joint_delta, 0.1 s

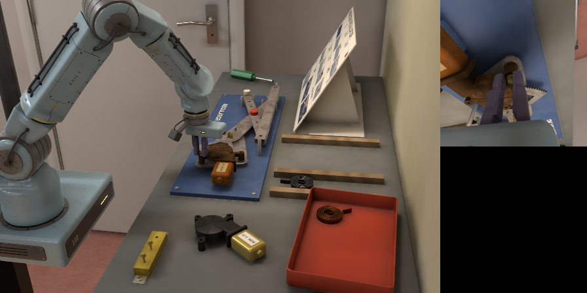R joints -4 35 39 117 -47 46 -25, 428 246 55, 0 0 -100, -98 19 0, 12. Torso joints 572. Base. Camera 769 -1006 727, -19 87 -46, 98 20 -4

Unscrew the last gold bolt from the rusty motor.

R455484443499557480705512
